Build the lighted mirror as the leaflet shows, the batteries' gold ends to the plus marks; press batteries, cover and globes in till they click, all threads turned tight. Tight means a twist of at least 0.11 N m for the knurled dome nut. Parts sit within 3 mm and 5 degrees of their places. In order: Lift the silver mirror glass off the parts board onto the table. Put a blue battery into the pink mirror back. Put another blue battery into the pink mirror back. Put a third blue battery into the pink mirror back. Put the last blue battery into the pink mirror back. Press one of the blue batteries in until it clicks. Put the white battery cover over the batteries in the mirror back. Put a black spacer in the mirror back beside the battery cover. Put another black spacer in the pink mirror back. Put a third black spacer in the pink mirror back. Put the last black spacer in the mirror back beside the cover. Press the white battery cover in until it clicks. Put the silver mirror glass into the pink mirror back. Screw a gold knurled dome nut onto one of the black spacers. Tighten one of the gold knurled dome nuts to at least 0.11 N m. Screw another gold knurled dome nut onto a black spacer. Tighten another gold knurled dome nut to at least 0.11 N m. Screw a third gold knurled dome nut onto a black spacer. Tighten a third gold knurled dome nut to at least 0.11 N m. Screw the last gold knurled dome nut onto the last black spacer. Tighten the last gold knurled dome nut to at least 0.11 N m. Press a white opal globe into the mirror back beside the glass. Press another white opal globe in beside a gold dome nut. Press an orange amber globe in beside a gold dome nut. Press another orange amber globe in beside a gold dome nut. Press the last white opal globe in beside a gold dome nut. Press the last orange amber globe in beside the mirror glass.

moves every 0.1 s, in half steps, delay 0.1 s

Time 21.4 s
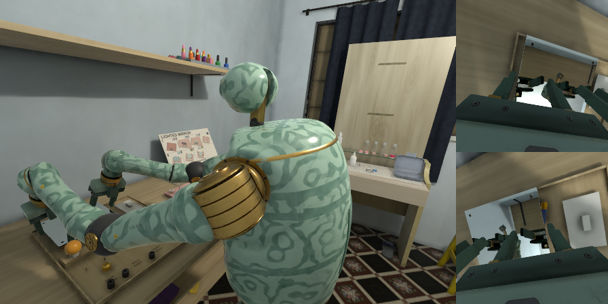C516 R380611436461592510557515581061e471575446 L359610406477591534556484581063e434579355

R496508493 L506506507
R495502489 L508500510
R493498487 L508498510
R493498487 L509498514
R495496487 L509498514
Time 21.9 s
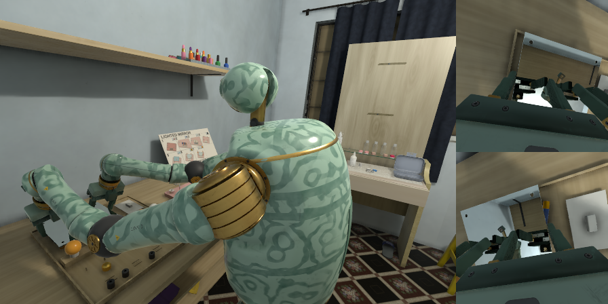C516 R379614435461592511557514581062e470574445 L360613406477592533556485582064e435580355

hold
hold
R500474490 L514476517503500497500
R505452497497496503500 L522454524503498497500
R514432509495488503500 L536432531506490499500
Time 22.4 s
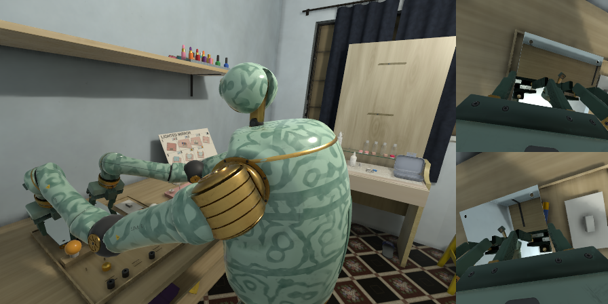C516 R379613436462592512557513581063e470573444 L360612407476592531555486582064e435580356

R523428520495480503500e508514535 L552430540506484499500
R534444535495474503500 L571446552505478497500
R543466546494470501500 L583466561505474497500
R548484549494468501500 L588484566505472497500
R550490548494468501500 L591490568505472497500e551528546
